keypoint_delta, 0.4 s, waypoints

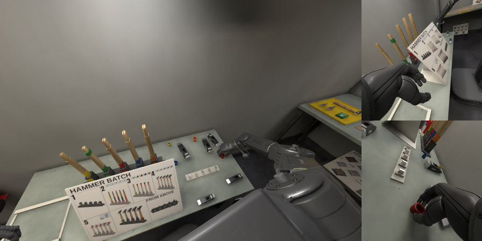R 287 743 425, 0 100 0, -99 0 16, 21, tips 13 21 104, 20 56 105, 5 55 105, -8 34 55, -18 32 50. L -523 527 -10, 31 92 -23, -50 -4 -86, 23, tips 13 -21 105, 20 -58 105, 5 -57 105, -8 -34 55, -18 -33 49. Base. Head -25 44. Camera 764, 0 70 72, 100 0 0

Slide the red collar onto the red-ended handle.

R499495499483501504520501498t500500500i500493500m500498499r500500501l499500500 L500500500498500496503500504t500500500i500500500m500501500r500500500l500500500 B500500500
